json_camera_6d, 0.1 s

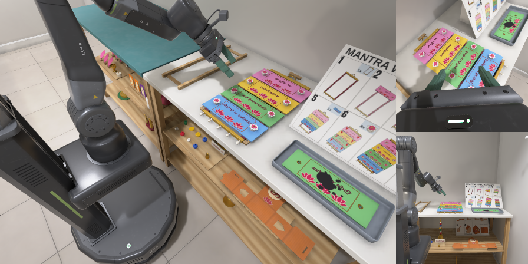R 114 -228 714, 69 57 46, -18 74 -64, 80. Base. Camera 551, 1 -66 -75
{"arm": {"position": [0.114, -0.228, 0.714], "rotation": [0.703, -0.357, -0.615, -0.184, 0.744, -0.643], "gripper": 0.080}, "base": [0.000, 0.000, 0.000]}

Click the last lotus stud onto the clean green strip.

{"arm": {"position": [0.112, -0.230, 0.706], "rotation": [0.703, -0.356, -0.615, -0.188, 0.741, -0.644], "gripper": 0.080}, "base": [0.000, 0.000, 0.000]}
